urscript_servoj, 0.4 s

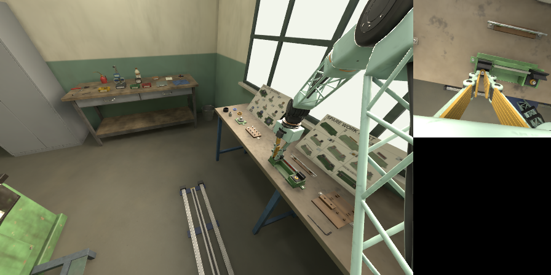R joints -12 43 98 0 38 50, 819 167 76, 0 0 -100, -62 -78 0, 13. Torso joints 147. Base. Camera 55 252 728, 68 38 -63, 49 -87 0
servoj([-0.2079, 0.7580, 1.7174, 0.0041, 0.6642, 0.8787])
rq_move(237)
set_torso([0.147])
set_base([0.000, 0.000, 0.0000])

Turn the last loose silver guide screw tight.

servoj([-0.1993, 0.7531, 1.7295, 0.0072, 0.6570, 0.2404])
